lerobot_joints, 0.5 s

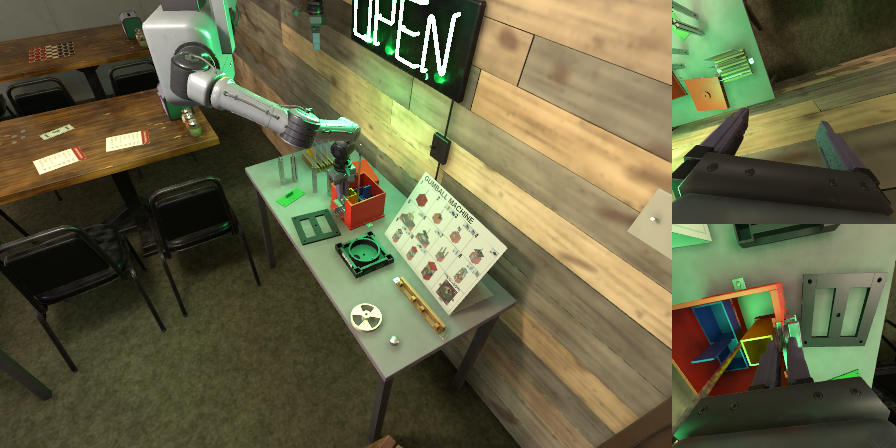R joints 72 24 -107 80 -63 -12 28, 478 -146 865, 0 0 -100, -89 -45 0, 14. L joints -12 122 4 107 -71 27 117, 395 506 1212, 0 0 -100, 0 100 0, 94. Torso joints 545. Base. Camera 398 -1336 1854, 3 72 -70, 100 -5 0
{"right_j1.pos": 72.4, "right_j2.pos": 24.5, "right_j3.pos": -107.4, "right_j4.pos": 80.2, "right_j5.pos": -62.9, "right_j6.pos": -11.8, "right_j7.pos": 28.5, "right_grip.pos": 15, "left_j1.pos": -12.2, "left_j2.pos": 122.2, "left_j3.pos": 4.3, "left_j4.pos": 107.3, "left_j5.pos": -70.5, "left_j6.pos": 27.0, "left_j7.pos": 116.8, "left_grip.pos": 100, "t1.pos": 545.3, "forward.pos": 0.0, "left.pos": 0.0, "turn_left.pos": 0.0}

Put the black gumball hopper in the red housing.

{"right_j1.pos": 75.2, "right_j2.pos": 27.6, "right_j3.pos": -107.7, "right_j4.pos": 84.1, "right_j5.pos": -64.2, "right_j6.pos": -10.7, "right_j7.pos": 29.2, "right_grip.pos": 15, "left_j1.pos": -12.3, "left_j2.pos": 122.1, "left_j3.pos": 4.3, "left_j4.pos": 107.4, "left_j5.pos": -70.5, "left_j6.pos": 26.8, "left_j7.pos": 116.9, "left_grip.pos": 100, "t1.pos": 546.2, "forward.pos": -0.1, "left.pos": 0.0, "turn_left.pos": 0.0}
